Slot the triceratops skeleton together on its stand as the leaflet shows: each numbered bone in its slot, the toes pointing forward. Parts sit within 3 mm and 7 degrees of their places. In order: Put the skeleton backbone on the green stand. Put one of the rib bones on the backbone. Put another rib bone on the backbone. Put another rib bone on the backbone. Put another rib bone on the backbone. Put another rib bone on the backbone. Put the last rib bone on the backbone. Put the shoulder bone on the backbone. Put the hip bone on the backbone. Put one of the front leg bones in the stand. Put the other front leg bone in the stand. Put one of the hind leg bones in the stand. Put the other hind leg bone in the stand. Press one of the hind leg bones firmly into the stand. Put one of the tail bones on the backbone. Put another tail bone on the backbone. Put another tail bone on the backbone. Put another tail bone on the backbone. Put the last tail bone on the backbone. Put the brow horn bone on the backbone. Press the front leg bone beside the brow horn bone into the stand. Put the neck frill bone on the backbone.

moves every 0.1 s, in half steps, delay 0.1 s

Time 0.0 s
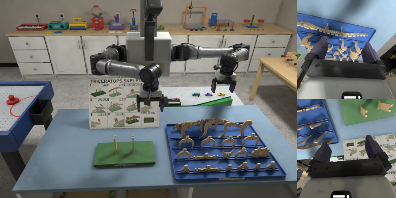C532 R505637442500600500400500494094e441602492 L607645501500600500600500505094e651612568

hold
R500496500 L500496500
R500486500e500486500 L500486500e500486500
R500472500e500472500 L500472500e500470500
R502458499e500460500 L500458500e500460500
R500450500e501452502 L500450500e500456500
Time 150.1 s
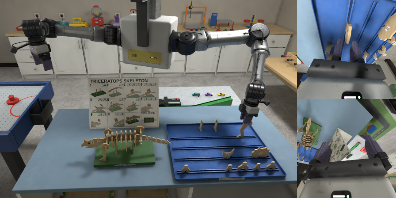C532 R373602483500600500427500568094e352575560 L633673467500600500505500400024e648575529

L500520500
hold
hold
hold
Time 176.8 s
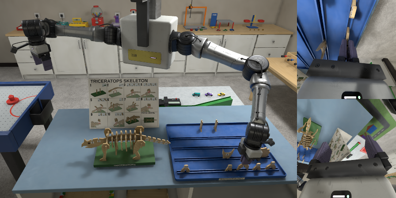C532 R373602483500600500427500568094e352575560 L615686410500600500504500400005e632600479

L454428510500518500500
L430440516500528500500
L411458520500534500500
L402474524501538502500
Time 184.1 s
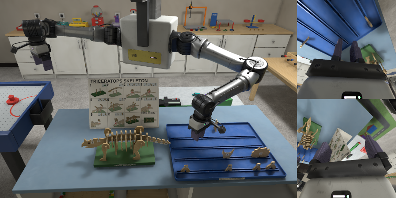C532 R373602483500600500427500568094e352575560 L562665426499600500423499436024e626599471

L600512483499468498500
L600512483498470501500
L600512483500470500500
L601512484499470498500
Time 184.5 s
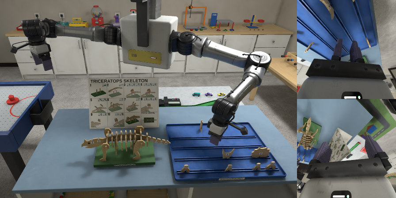C532 R373602483500600500427500568094e352575560 L583668422499600500440500420024e633596480

L600512483499470498500
L601512484500470500500
L600512483500470500500
L601512484500470500500
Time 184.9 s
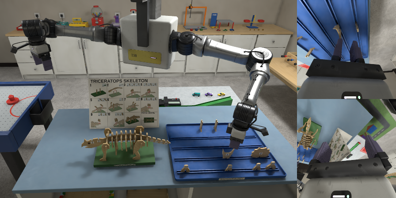C532 R373602483500600500427500568094e352575560 L604670419499600500459500409024e637594486

L600512483499470498500
L601512484499468498500
L600510483499468498500
L600512483500470500500
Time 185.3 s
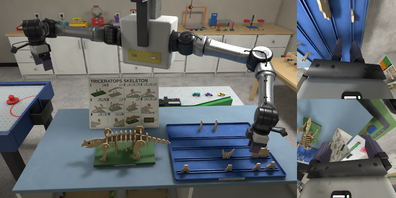C532 R373602483500600500427500568094e352575560 L625673415500600500480500402024e639593489

L598512484500470500500
L589518484499474498500
L573528488499478498500e486512473
L544540491500486500500e482514471
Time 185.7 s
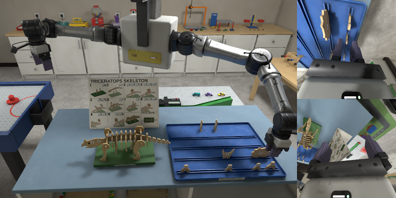C532 R373602483500600500427500568094e352575560 L644676412500600500500500400024e637595487

L520542495e485520479
L506538499501498497500
L501526502
hold
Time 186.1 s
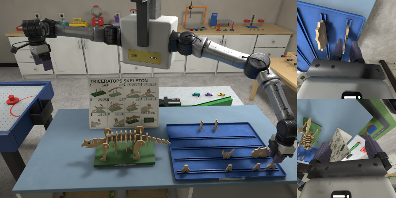C532 R373602483500600500427500568094e352575560 L648684411500600500505500400024e634599482

L500504500
hold
hold
L499514498
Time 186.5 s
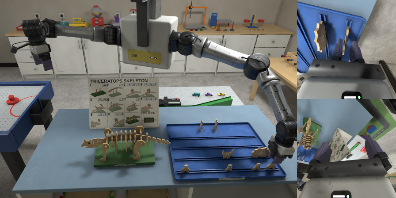C532 R373602483500600500427500568094e352575560 L648685411500600500505500400024e634600481

L499528498
L500532500
L501524502
hold
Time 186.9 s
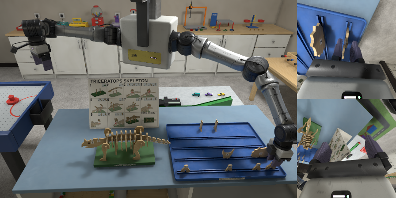C532 R373602483500600500427500568094e352575560 L648690411500600500505500400024e632602480

hold
L500500500
L500500500500500500476
hold
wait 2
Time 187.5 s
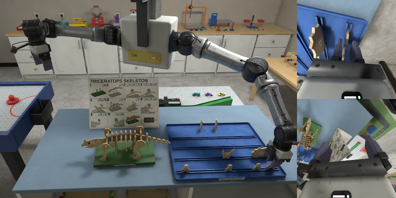C532 R373602483500600500427500568094e352575560 L648691411500600500505500400024e632603479

hold
hold
hold
hold
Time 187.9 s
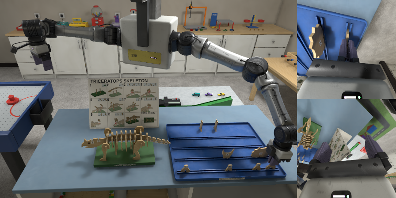C532 R373602483500600500427500568094e352575560 L648691411500600500505500400005e632603479

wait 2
L500482500
L497462499
L491438501500504500500
L477426505500508500500
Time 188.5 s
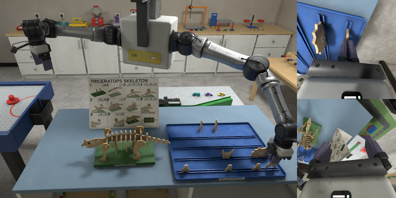C532 R373602483500600500427500568094e352575560 L648686411500600500505500400005e633601481

L450430510501516502500
L424444514501524502500
L404464515501530502500
L396480518500532500500
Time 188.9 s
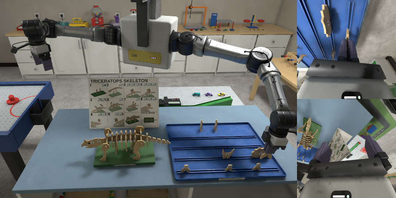C532 R373602483500600500427500568094e352575560 L636672413500600500491500400005e638594488

L394488519501534502500
L394488519501534502500
L393488517501534502500
L393488517500534500500
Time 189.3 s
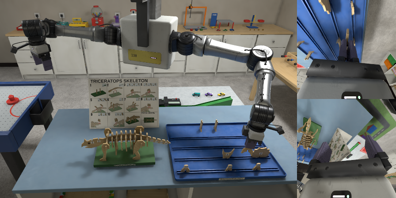C532 R373602483500600500427500568094e352575560 L615669417500600500468500405005e639592489

L394488519500534500500
L394488519501532502500
L396488518501532502500e483506468
L396488518501534502500
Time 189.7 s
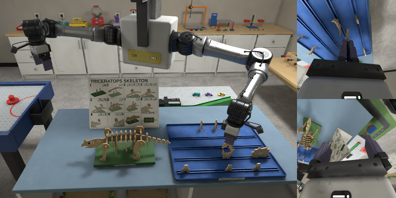C532 R373602483500600500427500568094e352575560 L593667421500600500446500416005e637594486

L396486518500534500500
L395488521500532500500
L394486519500532500500
L396486518500534500500
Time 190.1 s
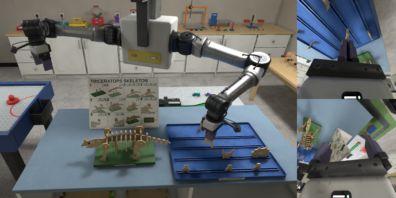C532 R373602483500600500427500568094e352575560 L571664425500600499428500431005e632596478

L396488518500534500500e454512446
L394488519501534502500
L396486518501532502500
L396486518500532500500
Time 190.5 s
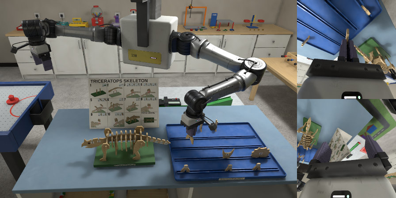C532 R373602483500600500427500568094e352575560 L549661429500600500413500451005e622599467

L396488518500534500500
L394488519500534500500
L396486518500532500500
L397488517500532500500e414504450
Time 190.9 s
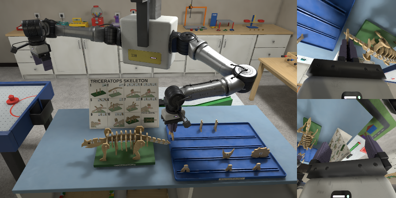C532 R373602483500600500427500568094e352575560 L527658433500600500404500472005e608603455

L404494515501530502500
L417506514501526502500
L445526511500518500500
L474542507
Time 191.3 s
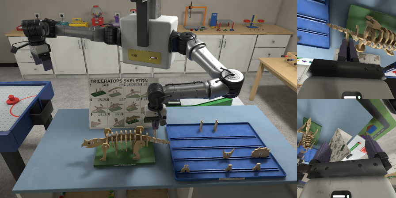C532 R373602483500600500427500568094e352575560 L509658436500600500400500492005e591604446

L492540503
L500528500
hold
L500504500500502500500
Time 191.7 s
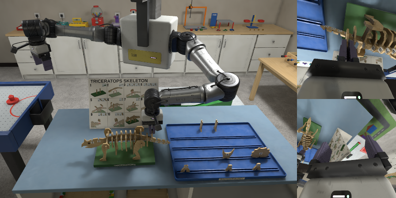C532 R373602483500600500427500568094e352575560 L507665437500600500400500494005e587608446

hold
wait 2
L500502500
L500506500
L500510500
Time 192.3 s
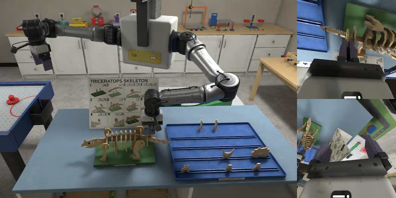C532 R373602483500600500427500568094e352575560 L507666437500600500400500495005e587609446

L500512500
L500512500
L500510500
L500510500
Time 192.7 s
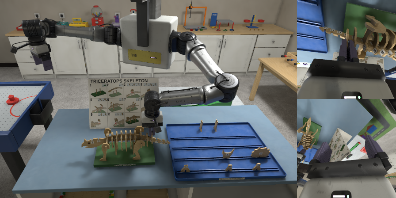C532 R373602483500600500427500568094e352575560 L507668437500600500400500495005e587610446

L500510500
L500510500
L500510500
L500510500
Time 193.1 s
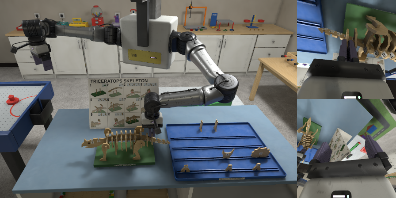C532 R373602483500600500427500568094e352575560 L507670437500600500400500495005e587611446

L500512500
L500510500
L500506500
L500502500
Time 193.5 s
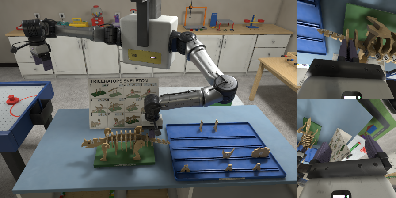C532 R373602483500600500427500568094e352575560 L507672437500600500400500495005e587612446

hold
hold
L500500500500500500510
L500500500500500500508
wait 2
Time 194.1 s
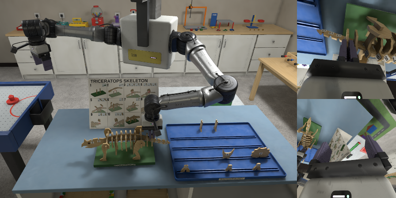C532 R373602483500600500427500568094e352575560 L507673437500600500400500495006e587612446

hold
hold
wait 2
L500482500
L502464499500498500500
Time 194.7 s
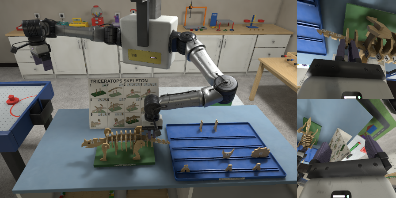C532 R373602483500600500427500568094e352575560 L507672437500600500400500495013e587612446

L511446491498490501500
L521446485500478500511
L535470473500460500500
L544502465500448500500
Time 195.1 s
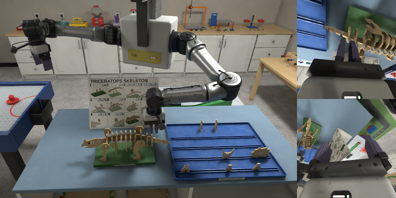C532 R373602483500600500427500568094e352575560 L510662434500600499401500484013e589608446

L552520463500442500500e537500517
L552522463500440500500e534500517
L553522460500440500500e532504518
L550522459500442500500e529504517
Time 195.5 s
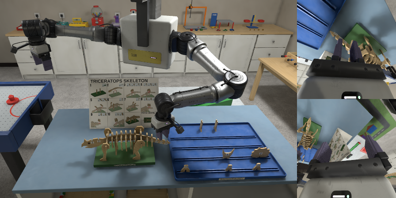C532 R373602483500600500427500568094e352575560 L520666427500600500416500445024e597607450

L551522461500442500500
L553522460500442500500
L553522460500440500500
L551520461500440500500
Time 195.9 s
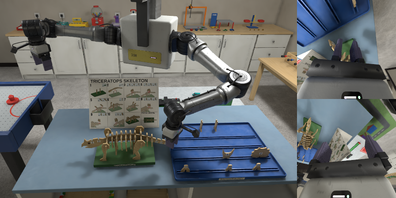C532 R373602483500600500427500568094e352575560 L531670418500600500446500416024e602608453

L551520461500442500500
L551522461500444500500
L546526464500448500500
L539532468499454498500
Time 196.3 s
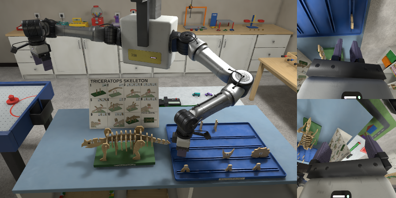C532 R373602483500600500427500568094e352575560 L541675410500600500486500401024e606610456

L526542481499470498500
L511546491498486501500
L503540498500496500500
L500528500
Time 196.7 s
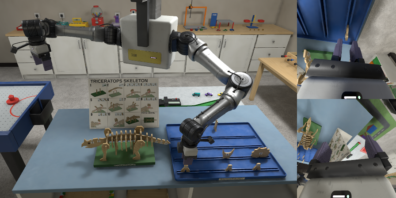C532 R373602483500600500427500568094e352575560 L546683406500600500504500400024e606613457

hold
L500504500
hold
hold
L500514500e496502498
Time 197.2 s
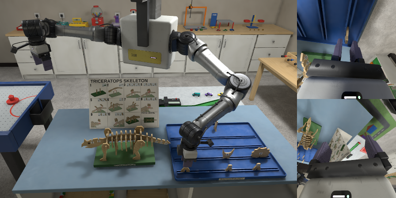C532 R373602483500600500427500568094e352575560 L546686406500600500504500400024e605615457

L500528500e493506497
L500532500
L500524500
L500514500
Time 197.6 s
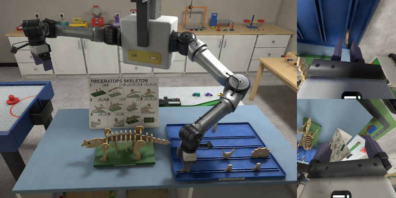C532 R373602483500600500427500568094e352575560 L546690406500600500504500400024e604616456

hold
hold
L500498500498500501476
hold
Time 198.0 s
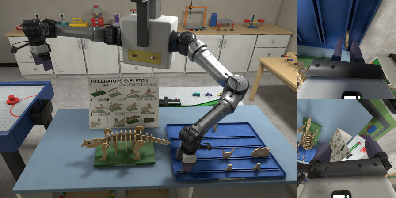C532 R373602483500600500427500568094e352575560 L546692406500600500504500400024e603617456

hold
hold
L500500500
hold
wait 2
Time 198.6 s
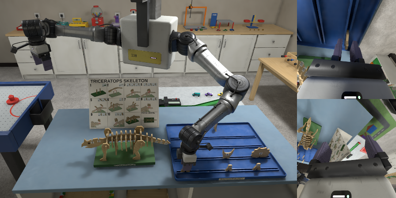C532 R373602483500600500427500568094e352575560 L546692406500600500504500400021e604616457

hold
hold
hold
hold
L500484500
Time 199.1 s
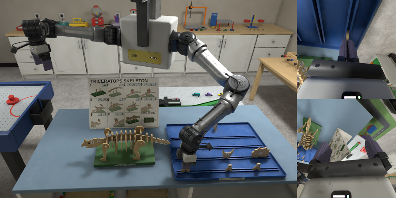C532 R373602483500600500427500568094e352575560 L546692406500600500504500400005e604616457

L498464501
L493442507500510500500
L482434516502524499500
L470442528502540499500
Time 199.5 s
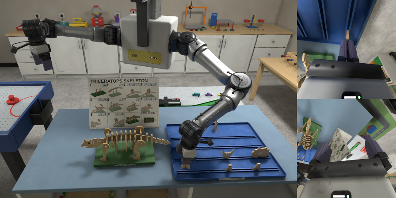C532 R373602483500600500427500568094e352575560 L545683408500600499499499400005e606614457

L461458536500552500500
L457468541500558500500
L454472540501560502500e491484489
L454472540503560501500
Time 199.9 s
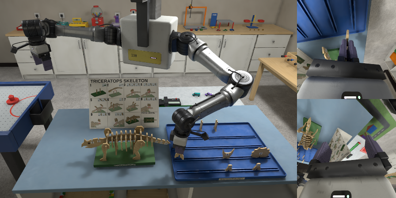C532 R373602483500600500427500568094e352575560 L537674415500600499463499407005e606610456

L456470539502558499500
L457470541500558500500
L456470539500558500500
L456472539500558500500
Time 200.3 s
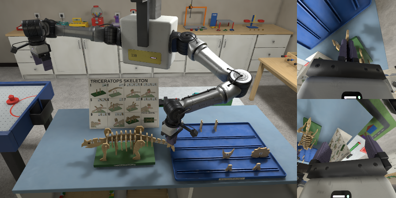C532 R373602483500600500427500568094e352575560 L528668423500600500428500431005e603608453

L456470539500558500500
L457470541500558500500
L458472538503558501500
L460480534503552501500
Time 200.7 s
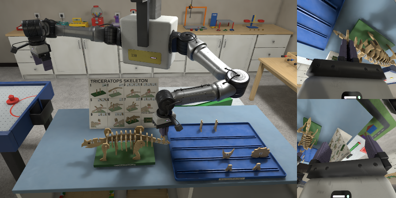C532 R373602483500600500427500568094e352575560 L519662432500600499406500466005e599606450

L465492531500544500500
L478518521500528500500
L490538511500516500500
L498540504e496512500
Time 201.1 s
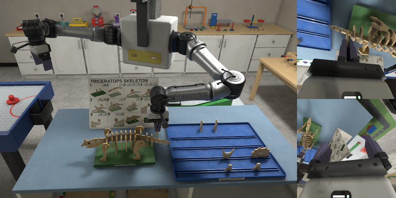C532 R373602483500600500427500568094e352575560 L513663437500600500400500493005e594607448

L498526501
L499512498
hold
hold
